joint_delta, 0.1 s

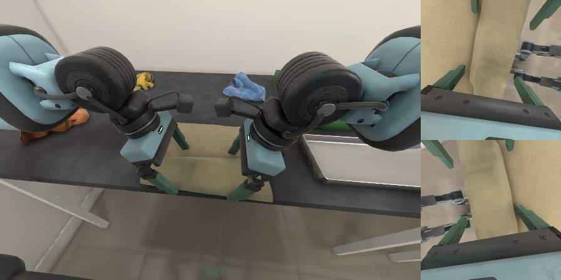R joints 145 32 -93 120 -74 68 -3, 427 -27 40, 0 34 -94, 100 0 0, 110. L joints 146 45 -95 125 -71 70 -12, 430 101 41, 0 -35 -94, -100 -1 0, 110. Torso joints 218. Base. Head 6 46. Camera 252 8 316, 69 7 -72, 10 -100 0

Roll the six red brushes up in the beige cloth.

R499500483505489484503500 L494501488506486488501500 T499 B500500500
